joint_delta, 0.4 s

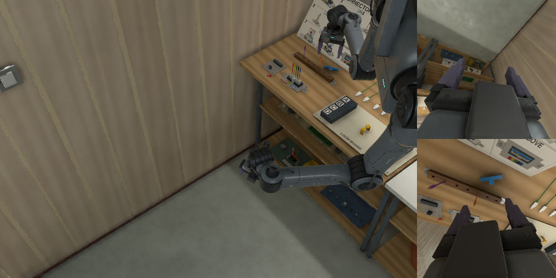R joints 3 3 85 91 -38 -94 57, 141 -639 131, 2 -2 -100, -97 26 -2, 81. L joints 6 -8 7 86 -70 -81 128, 446 101 136, 10 -28 -95, 90 -39 21, 94. Torso joints 618. Base. Camera 423 1053 1496, 12 -63 -76, -99 -12 -6

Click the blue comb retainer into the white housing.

R445571469340550601504499 L501500501499499499500500 B500500500
